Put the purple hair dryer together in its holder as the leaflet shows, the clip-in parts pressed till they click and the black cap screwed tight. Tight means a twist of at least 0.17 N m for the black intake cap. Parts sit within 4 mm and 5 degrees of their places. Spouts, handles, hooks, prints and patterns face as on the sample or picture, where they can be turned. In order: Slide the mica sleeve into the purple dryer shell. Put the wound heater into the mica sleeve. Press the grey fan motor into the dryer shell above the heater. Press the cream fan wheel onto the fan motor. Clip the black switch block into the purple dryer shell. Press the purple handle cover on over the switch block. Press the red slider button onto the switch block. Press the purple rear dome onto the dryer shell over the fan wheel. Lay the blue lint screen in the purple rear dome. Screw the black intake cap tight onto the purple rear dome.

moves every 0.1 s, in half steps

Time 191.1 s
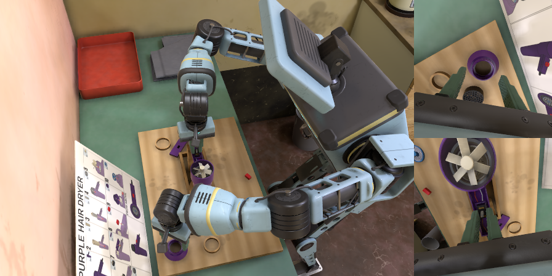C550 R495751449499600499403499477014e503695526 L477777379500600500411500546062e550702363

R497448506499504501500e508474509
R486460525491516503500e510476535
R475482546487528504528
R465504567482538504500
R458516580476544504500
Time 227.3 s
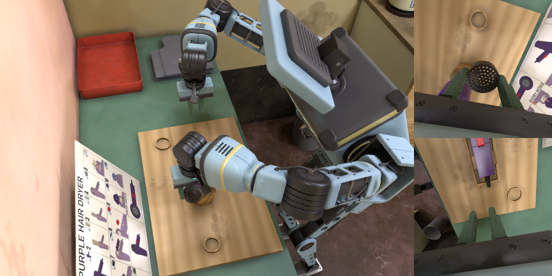C550 R494738480500600500402500478022e511691555 L492747406500600500403500476055e556682365

L519442557
L522460565499496499500
L523472570500494500500
L523488567500496500500
L521502555500498500500
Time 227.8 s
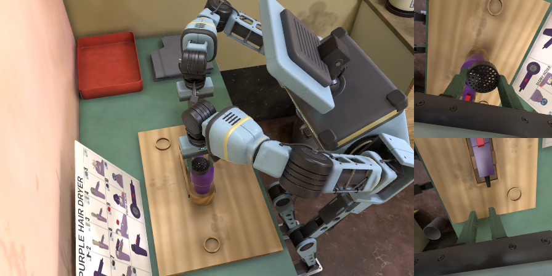C550 R494738480500600500402500478022e511691555 L497737423500600499404500472055e556675374

L511512534
L504516516501498499500
hold
L500504500
hold
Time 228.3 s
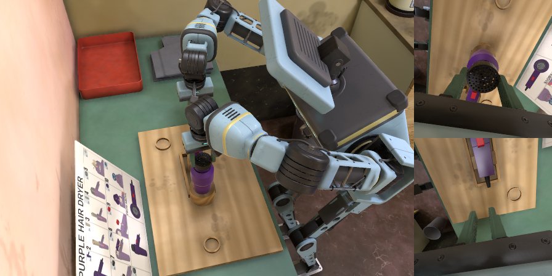C550 R494738480500600500402500478022e511691555 L499739428500600500404500471055e555675376

hold
L500506503
L497512506
L496514507
L497512506
L499510504
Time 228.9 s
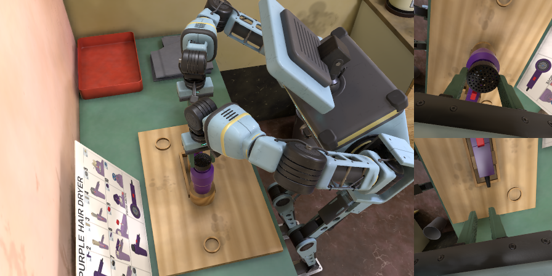C550 R494738480500600500402500478022e511691555 L498742429500600500404500471055e554676377

L499510504
L499510504
L499508501
L500506500e503496500
L501506499
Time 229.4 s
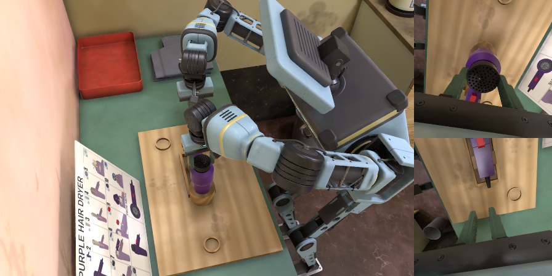C550 R494738480500600500402500478022e511691555 L498744430500600500404500471055e553677378

hold
hold
L499502499500500500500
hold
L500502500500504500504
L500504500500524500500
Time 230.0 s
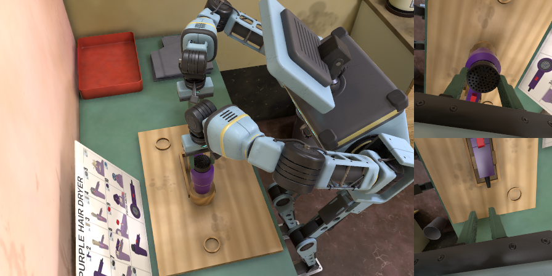C550 R494738480500600500402500478022e511691555 L498744430500600500403500474054e553677378

L500506500500550500500
L499506499500578500500
L499506499500598500500
L499506501499606499500
L499506501499608499500
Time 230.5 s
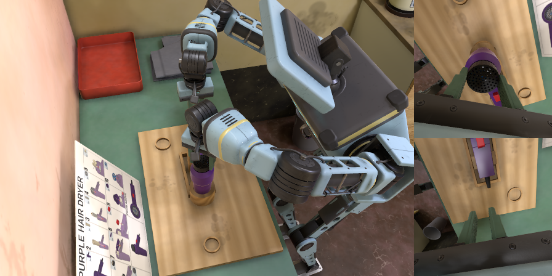C550 R494738480500600500402500478022e511691555 L498744430500600500414500551054e551682375

L499506501500608500500e493520493
L500506500499610499500
L499506501499608499500
L499506501499608499500
L500506503499608499500
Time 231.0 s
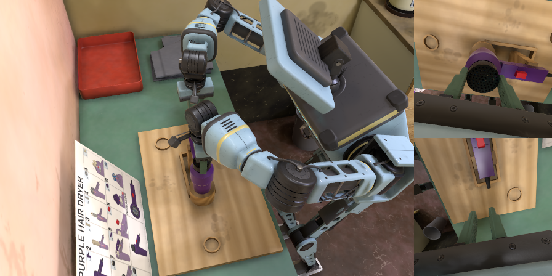C550 R494738480500600500402500478022e511691555 L498745430499600500496500600054e549688373

L500506503499608499500
L500506503499608499500e494514500
L500506503499610499500
L501506504499608499500
L501506504499608499500
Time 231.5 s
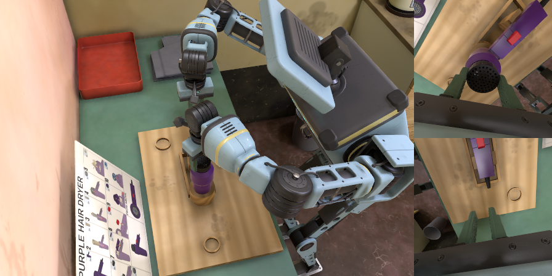C550 R494738480500600500402500478022e511691555 L498745430500600500581500558054e548692371

L501506504499608499500
L501506504499610499500
L501506504499610499500e497512500
L503506503499610499500
L503506503499608499500
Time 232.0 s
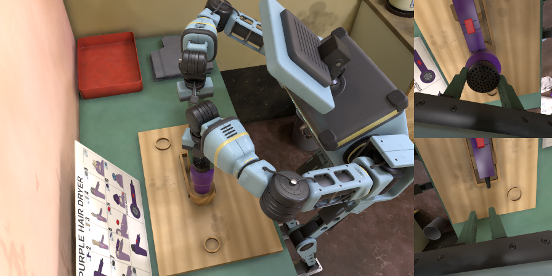C550 R494738480500600500402500478022e511691555 L498745430499600500593501463054e547696371

L503506503500608497500
L501506501500608497500
L501506501500608497500
L501506501500610497500e497512500
L501506501499610499500
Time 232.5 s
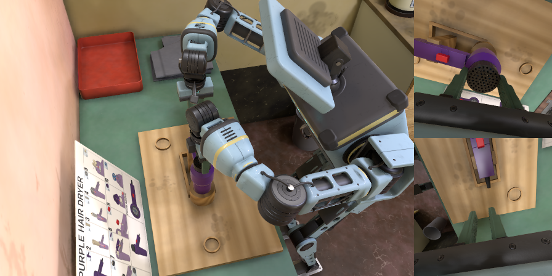C550 R494738480500600500402500478022e511691555 L498745430499600500520500402054e546700370

L501506501499608499500
L501506501500604497500
L500506500500590497500
L501506501499568499500
L501506501499538499500
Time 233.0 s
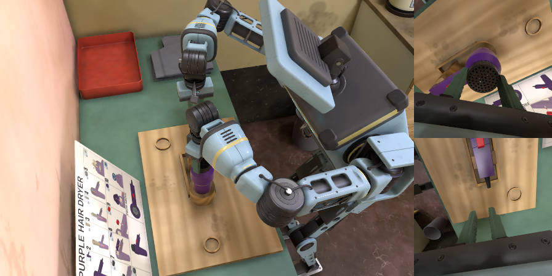C550 R494738480500600500402500478022e511691555 L498745430499600500446500416054e546703370

hold
hold
hold
L500504500500500500510
L500502500500496500508
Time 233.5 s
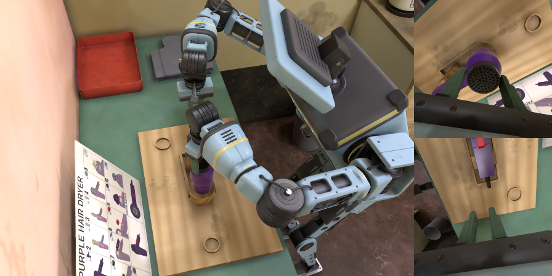C550 R494738480500600500402500478022e511691555 L498745430499600500444500417064e546703370

L500500500499474501500e503490500
L500498500499450501500
L501498501500424500500
L500498500503402500500
L500500500501394501500
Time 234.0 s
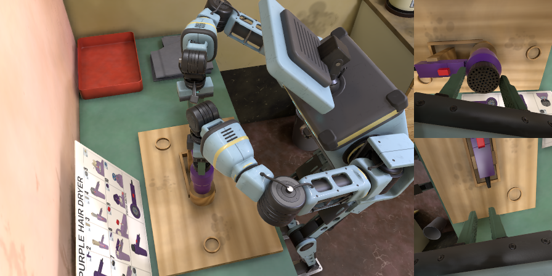C550 R494738480500600500402500478022e511691555 L498745430499600500505500400062e546701370

L500500500500394500500e504482501
L500500503500394500500
L500500500501392501500
L500500500501392501500
L500500500501392501500
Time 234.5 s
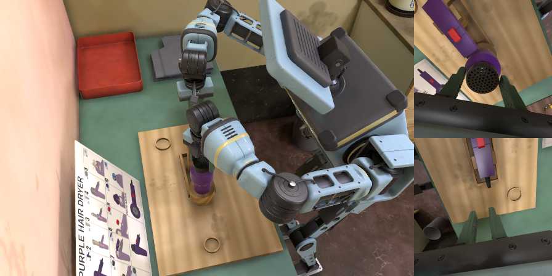C550 R494738480500600500402500478022e511691555 L498745430499600500586501449062e547698371

L500500500501392501500
L500500500501392501500
L500500500501392501500e504482501
L499500501501392499500
L499500501500392500500
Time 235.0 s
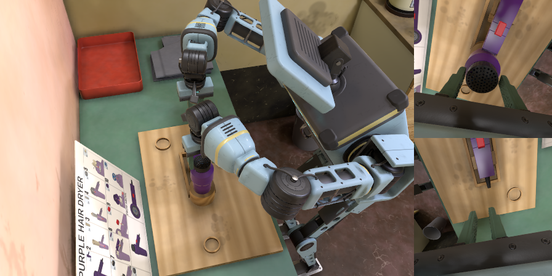C550 R494738480500600500402500478022e511691555 L498745430499600500589501546062e548694371

L500502500501392501500
L500500500501392501500e507480501
L500500497501392501500
L500498500501392501500
L500500500500392500500
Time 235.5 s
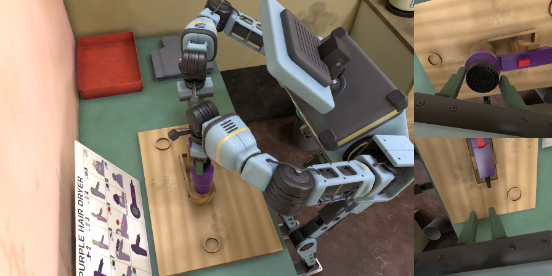C550 R494738480500600500402500478022e511691555 L498745430499600500509500600062e549690372

L499500499500392500500
L499500499501394501500
L500500500501392501500e507476507
L500500500500392500500
L500500500500392500500
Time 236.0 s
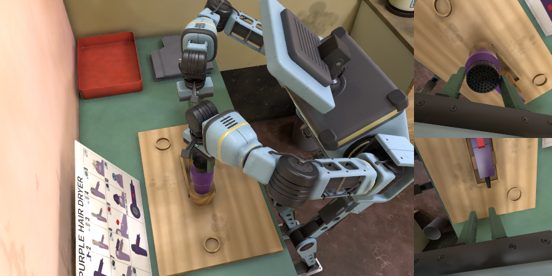C550 R494738480500600500402500478022e511691555 L498745430499600500422499562062e550684374

L500500500501394501500
L501500499501392501500
L501500499500396500500e510474513
L500500500500412500500
L500500500501434501500
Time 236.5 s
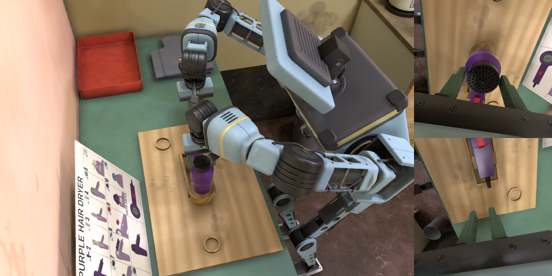C550 R494738480500600500402500478022e511691555 L498745430499600500403499477062e552678377

L500500500501464501500
L500500497500488500500
L500500500
hold
hold
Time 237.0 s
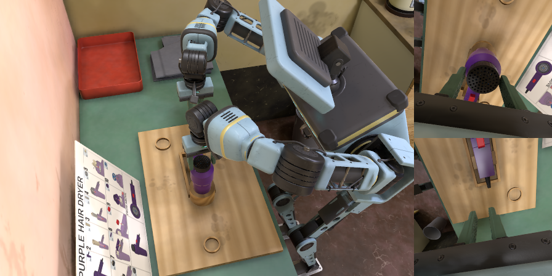C550 R494738480500600500402500478022e511691555 L498745430499600500405499467062e553678377

hold
L500502500500524500486
L500506500500552500500
L500506500499580499500
L500504500499598499500
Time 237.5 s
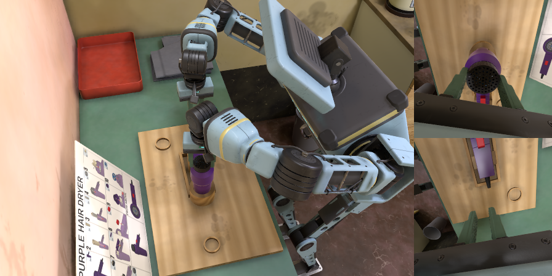C550 R494738480500600500402500478022e511691555 L498746430499600500401499511054e552680376

L500504500499606499500
L499504501499608499500e493520493
L499504501499610499500
L500504503499610499500
L501504501499610499500
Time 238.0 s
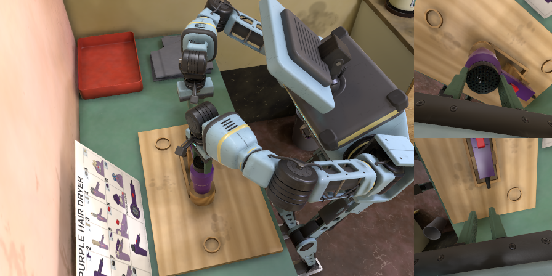C550 R494738480500600500402500478022e511691555 L498746430499600501455499589054e550686373

L501504501497610500500
L501504501497610500500
L501504501496608499500e494516500
L500506503496608499500
L500506503496608499500
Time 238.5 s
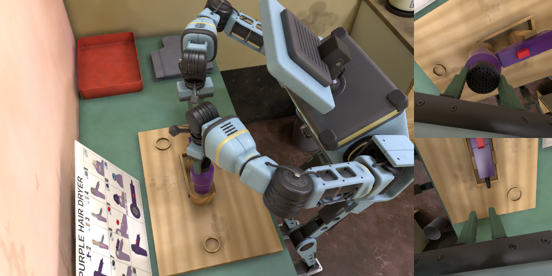C550 R494738480500600500402500478022e511691555 L498746430499600501551500586054e549692371

L501506501497610500500
L500506500497610500500e496510501
L499506501497610500500
L500500500500486500500
L504500504503448500504
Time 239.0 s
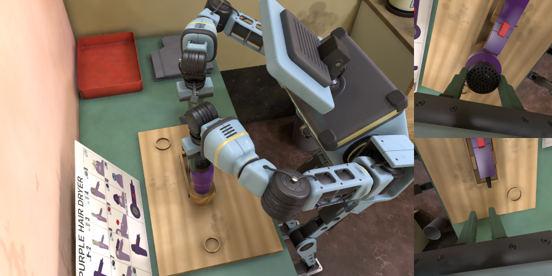C550 R494738480500600500402500478022e511691555 L498746430499600501587500550055e548694371

hold
L500500503500494500500
hold
hold
L499502501501510499500
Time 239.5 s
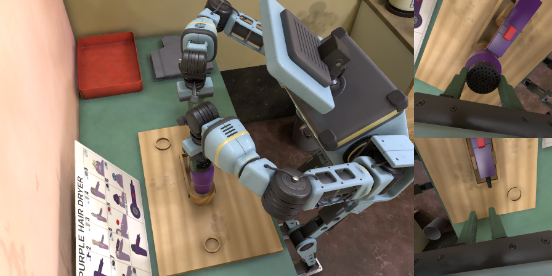C550 R494738480500600500402500478022e511691555 L498746430499600500584501554054e548694371

L499504501501524499500
L501506501500532500500
L501506501500534500500
L501506501500532500500
L501506501500528500500
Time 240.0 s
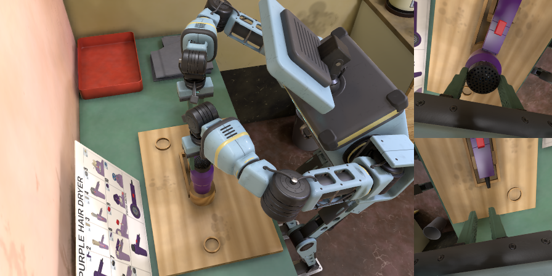C550 R494738480500600500402500478022e511691555 L498746430499600500595501531054e548695371

L501506501500524500500
L501506501500524500500
L503504503500520500500
hold
hold
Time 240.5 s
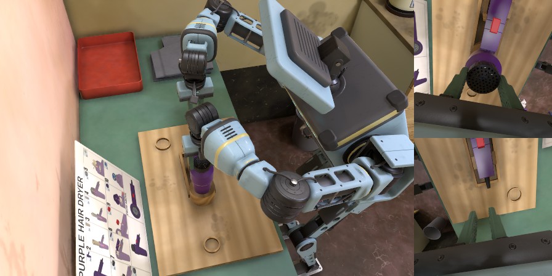C550 R494738480500600500402500478022e511691555 L498746429499600501598501521054e548696370

L500502503501502499500
L500500503501496499510
hold
L500500500
hold
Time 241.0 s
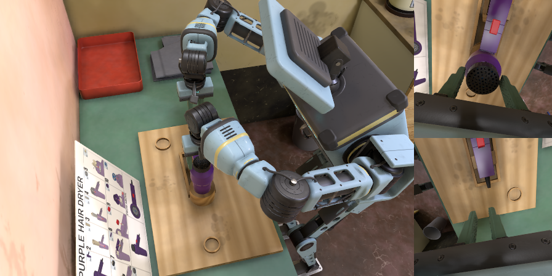C550 R494738480500600500402500478022e511691555 L498746430499600501597500523064e547696370

hold
hold
hold
L500486500
L500472500
L501456499
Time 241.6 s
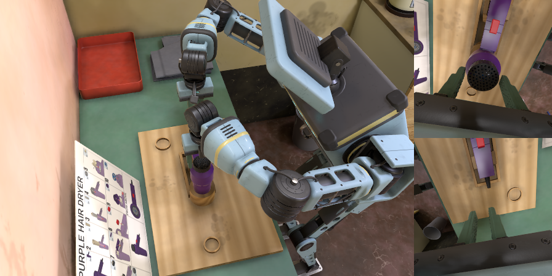C550 R494738480500600500402500478022e511691555 L498743430499600501597500523064e548695371

L504446493
L513448470
R500500500500500500540 L525460448500500500540
R501500499500500500540 L538476427500500500540
R501500499500500500540 L542488417500500500540
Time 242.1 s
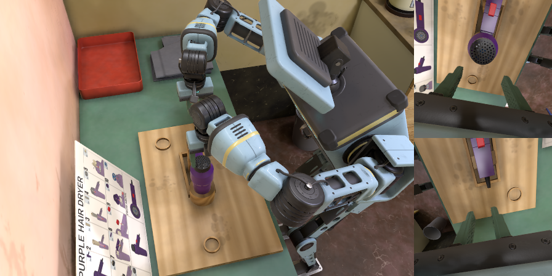C550 R494738480500600500402500478038e511691555 L503732420499600501597501523080e554690362

R500500500500500500540 L538496424500500500530e546498435
R499500501500500500540 L530498440
R499500501500500500540 L522498459
R500502500500500500529 L513500476
L506500489
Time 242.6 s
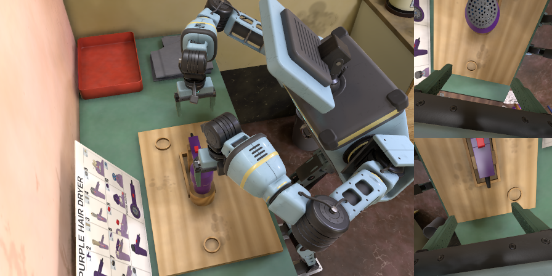C550 R494738480500600500402500478109e511691555 L511731405499600501597501523110e563691350

R500500500
hold
hold
hold
hold
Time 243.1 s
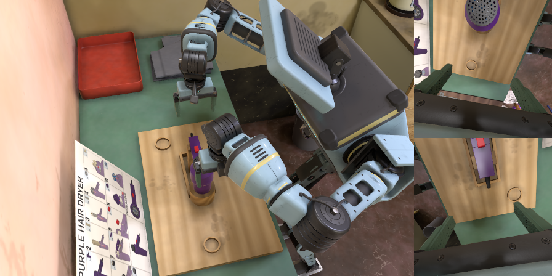C550 R494738480500600500402500478110e511691555 L511731405499600501597501523110e563691350

hold
hold
hold
hold
hold
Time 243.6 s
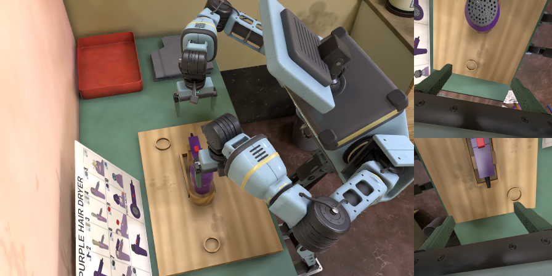C550 R494738480500600500402500478110e511691555 L511731405499600501597501523110e563691350

done
